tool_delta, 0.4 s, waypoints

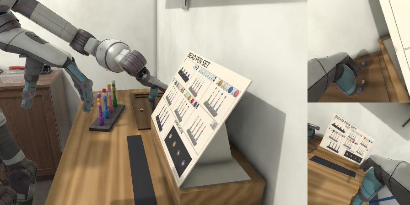R -225 194 499, 0 100 0, 100 0 -1, 119, tips 21 -14 152, 30 130 154, 6 130 155. L 23 421 989, -1 100 0, -84 -1 -54, 28, tips 22 -34 153, 33 -82 155, 9 -83 155. Base. Camera 482, 0 37 93, 100 1 0

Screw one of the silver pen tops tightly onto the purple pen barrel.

R500499500500500500500t500500500i500500500 L501499506501500499497t499499500i500502500m500502500 B500500500
